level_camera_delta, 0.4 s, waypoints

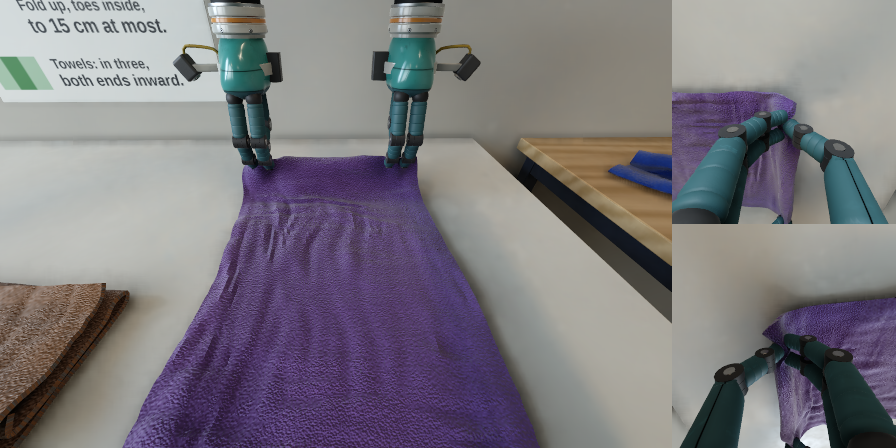R 91 174 377, 0 100 -6, 0 -6 -100, 0, tips 0 -7 146, 12 7 147, -12 7 146. L -110 174 370, -1 100 -5, 1 5 100, 0, tips 0 7 146, 12 -4 146, -12 -6 147. Base. Head 0 39. Camera 1054, 0 63 78, 100 0 0

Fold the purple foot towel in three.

R502481481504499499500t500527485i500481490m500481491 L500480484504499500500t500475485i500517491m500519490 B500500500 E499500
